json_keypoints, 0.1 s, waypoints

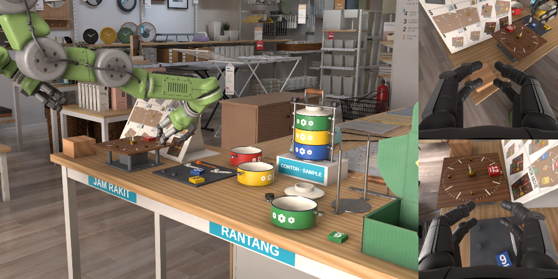R 618 -237 115, 22 71 -67, 95 -30 0, 45, tips 18 -30 147, 18 31 147, -18 30 146, -18 -30 147. L 559 205 197, 53 -59 -62, -74 -67 0, 21, tips 18 18 147, 18 -18 147, -18 -18 147, -18 18 147. Base. Camera -661 -1199 462, 82 52 -22, 54 -84 0
{"right": {"points": [590.9, -322.7, 195.2, 586.6, -227.5, 115.4, 648.5, -246.8, 115.5], "thumb": [18.4, -30.1, 147.0], "index": [18.4, 30.7, 146.7], "middle": [-18.4, 30.4, 146.4], "ring": [-18.4, -30.3, 146.7]}, "left": {"points": [496.2, 275.0, 270.6, 544.1, 191.0, 196.7, 574.4, 218.3, 196.6], "thumb": [18.5, 18.4, 146.7], "index": [18.4, -18.3, 146.5], "middle": [-18.4, -18.1, 146.7], "ring": [-18.4, 17.9, 146.5]}, "base": [0.0, 0.0, 0.000]}

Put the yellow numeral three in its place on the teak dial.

{"right": {"points": [551.8, -403.5, 175.8, 548.9, -309.7, 94.6, 609.7, -329.8, 94.4], "thumb": [18.4, -30.3, 147.0], "index": [18.4, 30.8, 146.1], "middle": [-18.4, 30.8, 146.4], "ring": [-18.4, -30.6, 147.0]}, "left": {"points": [496.3, 276.4, 269.6, 544.2, 191.5, 196.7, 574.8, 218.9, 196.4], "thumb": [18.5, 18.0, 146.0], "index": [18.4, -18.8, 146.0], "middle": [-18.4, -18.5, 146.2], "ring": [-18.4, 17.7, 146.1]}, "base": [0.2, 0.4, 0.000]}
